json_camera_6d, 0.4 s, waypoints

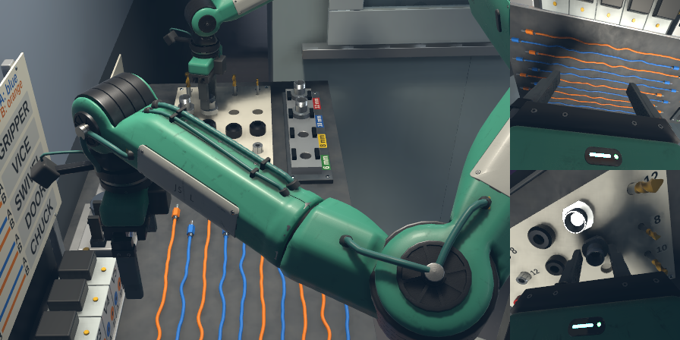R -111 -170 1535, 2 81 59, 26 -57 78, 43. L -144 107 813, 3 81 59, 1 -59 81, 110. Base. Camera 1676, -2 -81 -59
{"right": {"position": [-0.111, -0.170, 1.535], "rotation": [-0.965, -0.141, 0.220, 0.261, -0.573, 0.777], "gripper": 0.043}, "left": {"position": [-0.144, 0.107, 0.813], "rotation": [-1.000, 0.015, 0.024, 0.010, -0.586, 0.810], "gripper": 0.110}, "base": [0.000, 0.000, 0.000]}

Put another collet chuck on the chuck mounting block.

{"right": {"position": [-0.111, -0.168, 1.536], "rotation": [-0.965, -0.141, 0.219, 0.260, -0.573, 0.777], "gripper": 0.015}, "left": {"position": [-0.143, 0.107, 0.812], "rotation": [-1.000, 0.015, 0.024, 0.010, -0.586, 0.810], "gripper": 0.110}, "base": [0.000, 0.000, 0.000]}
